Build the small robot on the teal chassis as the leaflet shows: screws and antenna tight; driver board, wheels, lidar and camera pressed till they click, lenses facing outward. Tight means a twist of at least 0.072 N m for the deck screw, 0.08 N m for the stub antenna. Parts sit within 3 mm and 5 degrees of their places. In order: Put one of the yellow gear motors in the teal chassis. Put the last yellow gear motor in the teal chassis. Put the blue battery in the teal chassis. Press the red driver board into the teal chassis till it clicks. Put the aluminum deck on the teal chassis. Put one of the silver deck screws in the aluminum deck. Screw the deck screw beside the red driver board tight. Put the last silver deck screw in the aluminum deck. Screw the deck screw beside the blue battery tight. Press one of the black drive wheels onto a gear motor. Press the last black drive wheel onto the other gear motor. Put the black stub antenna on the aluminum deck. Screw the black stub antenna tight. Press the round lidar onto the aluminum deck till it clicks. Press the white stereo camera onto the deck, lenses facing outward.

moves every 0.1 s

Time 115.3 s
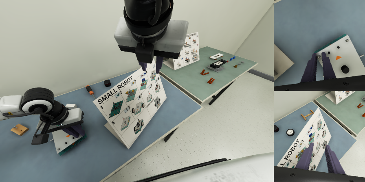C546 R514544321517582555595501470036e577483293 L432618288500600500410500456016e375533243

L500500500500445500500
L500500500500445500500e499501498
L500500500500446500500
L500499500500446500500
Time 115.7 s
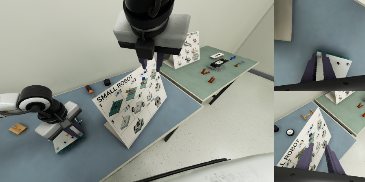C546 R514542321517582555595501470036e578483292 L432615288500600500471500404016e375532242

L500500501500446500500
L500501500500446500500e499500499
L500500500501446500500
L500500500501446500500
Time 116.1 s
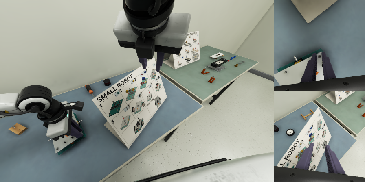C546 R515542321517582555595500470036e578483292 L432615288500600500551501414016e374532242

L500500500500445500500e499501500
L500500500500445500500
L500500500500446500500
L500501499500446500500e499501500
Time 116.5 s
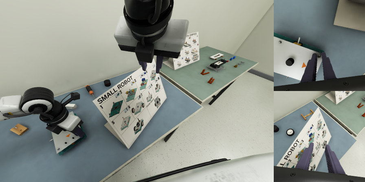C546 R515544321517582555595500470036e578483293 L432617288500600500598500480016e374535242

L500500500500446500500
L500500500500446500500
L500500500500446500500e499501500
L500500500500453500500
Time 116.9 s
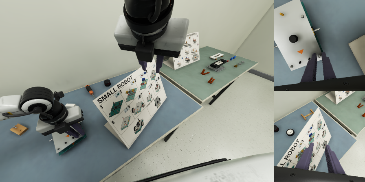C546 R514543321517582555595500470036e578483293 L432617288500600500582500557016e374535242

L500499500500462500500
L500500500500476500500
hold
hold
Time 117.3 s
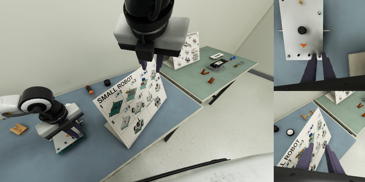C546 R514543321517582555595501470036e578483293 L432617288500600500562500578016e374536242

L500500500500500500484
hold
hold
hold
hold
